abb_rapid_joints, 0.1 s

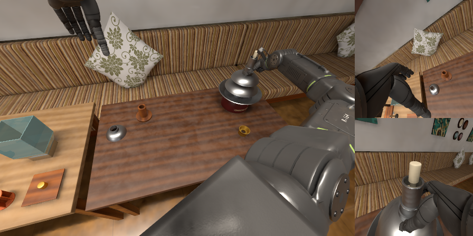R joints -38 80 38 64 78 -38 54, 434 -753 258, 52 17 -83, 31 -95 0, 65, tips 13 -1 104, 20 77 106, 5 76 105, -9 34 49, -18 34 44. L joints 151 -1 -116 82 -61 70 -108, 470 -92 544, 0 0 -100, -100 0 0, 81, tips 13 10 103, 18 -89 104, 3 -90 105, -11 -90 102, -24 -88 86. Torso joints 723. Camera 115 -48 668, 52 -37 -77, -58 -81 0
T_ROB_R: MoveAbsJ [-37.9,80.3,38.0,64.3,78.2,-38.2,54.4], vmax, fine, tool0;
T_ROB_R: g_MoveTo 65.2;
T_ROB_R: Set_thumb [12.7,-1.1,104.3];
T_ROB_R: Set_index [20.1,77.0,105.7];
T_ROB_R: Set_middle [5.4,76.3,105.4];
T_ROB_R: Set_ring [-8.6,34.2,49.1];
T_ROB_R: Set_little [-18.0,33.6,44.4];
T_ROB_L: MoveAbsJ [151.0,-0.8,-116.0,82.0,-60.7,69.8,-108.0], vmax, fine, tool0;
T_ROB_L: g_MoveTo 80.6;
T_ROB_L: Set_thumb [12.7,10.3,103.3];
T_ROB_L: Set_index [17.7,-89.0,104.3];
T_ROB_L: Set_middle [3.3,-89.5,105.2];
T_ROB_L: Set_ring [-10.5,-90.1,102.1];
T_ROB_L: Set_little [-23.7,-87.9,85.7];
Set_torso [723.2];

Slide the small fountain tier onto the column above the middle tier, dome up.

T_ROB_R: MoveAbsJ [-37.9,80.1,38.5,64.4,77.9,-38.5,54.4], vmax, fine, tool0;
T_ROB_R: g_MoveTo 70.0;
T_ROB_R: Set_thumb [12.7,-3.1,104.2];
T_ROB_R: Set_index [20.1,80.4,105.5];
T_ROB_R: Set_middle [5.4,80.0,105.3];
T_ROB_R: Set_ring [-8.7,34.5,52.3];
T_ROB_R: Set_little [-18.3,33.1,46.9];
